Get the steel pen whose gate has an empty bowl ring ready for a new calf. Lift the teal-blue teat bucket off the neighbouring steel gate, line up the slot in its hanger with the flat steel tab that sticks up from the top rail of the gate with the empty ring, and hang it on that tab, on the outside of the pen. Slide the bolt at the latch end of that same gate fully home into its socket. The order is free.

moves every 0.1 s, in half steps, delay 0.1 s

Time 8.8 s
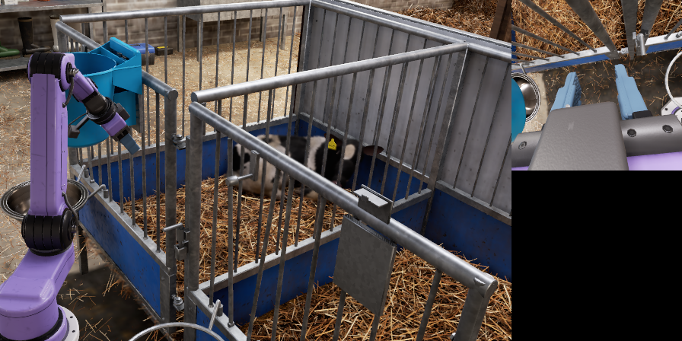C528 R424662584534581547563518424045e408585496

R459402523511494506500
R457402522509494505500
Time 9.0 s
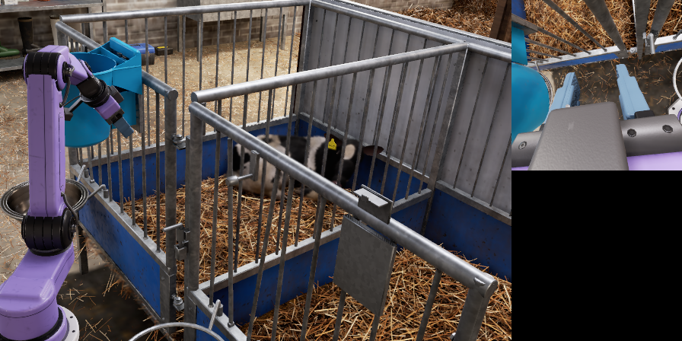C528 R420651586531580551563522426048e407584493

R454402523508494503500
R449408529506492502500
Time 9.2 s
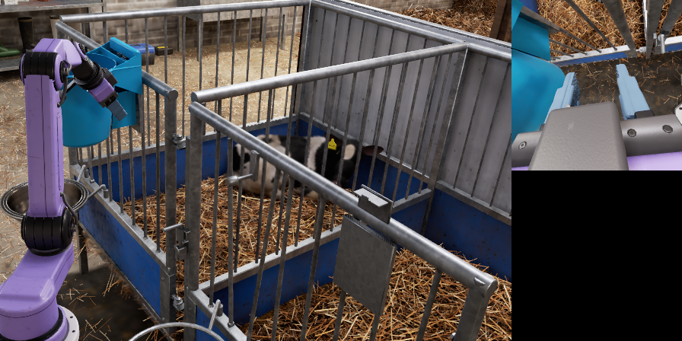C528 R414637590528578555565527429048e406583492

R443418537506490502500
R440438547504490498500
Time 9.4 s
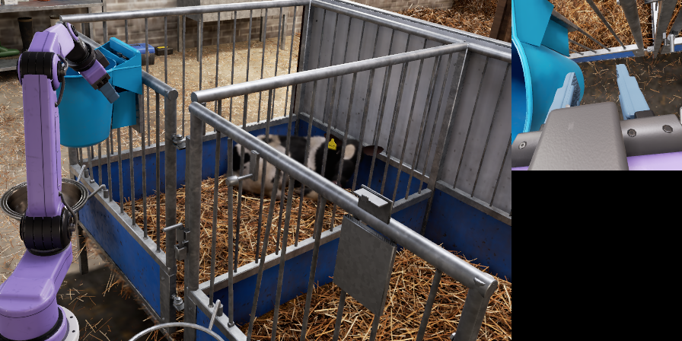C528 R408626593526577558567529431048e404584493

R440462557501490496500e476534570
R450488557499492494503e480542574
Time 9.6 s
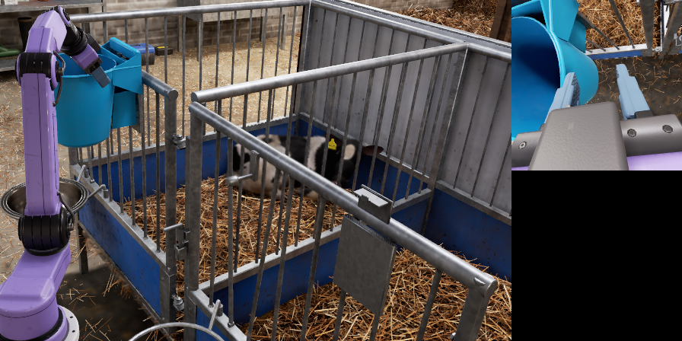C528 R402619598523577560569530435048e402586498

R469506549498494496500
R484512533
